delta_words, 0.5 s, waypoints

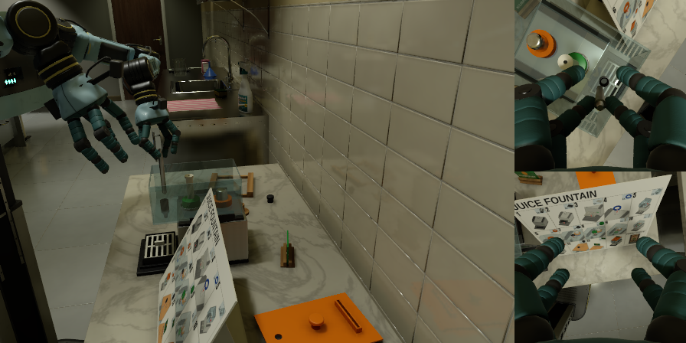R -238 214 629, 46 89 3, 5 1 -100, 69, tips 19 -42 131, 19 43 131, -19 43 131, -19 -43 131. L -258 342 989, 27 91 -31, -75 0 -66, 29, tips 18 23 131, 19 -23 131, -19 -12 132, -19 12 132. Base. Camera 1423, 0 38 93, 100 1 0

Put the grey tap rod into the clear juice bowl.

R right 0 close 1t500500500i500500500m500501500r500500500 L right 1 down 5 near 13 tipaway 0 open 1t500500500i500500500m500515494r500485494 B500500500
